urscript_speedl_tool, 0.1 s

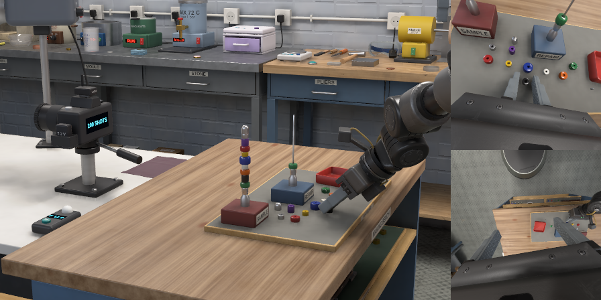R 462 130 1626, 0 100 0, -25 0 -97, 110. L 204 487 1420, -59 71 39, 55 0 83, 26. Camera 517, 0 25 97, 100 1 0

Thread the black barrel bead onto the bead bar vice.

speedl(in_tool([0.000, 0.000, 0.000, 0.00, 0.00, 0.00]), a=5) # right
rq_move(0) # right
speedl(in_tool([0.000, 0.000, 0.000, 0.00, 0.00, 0.00]), a=5) # left
rq_move(238) # left
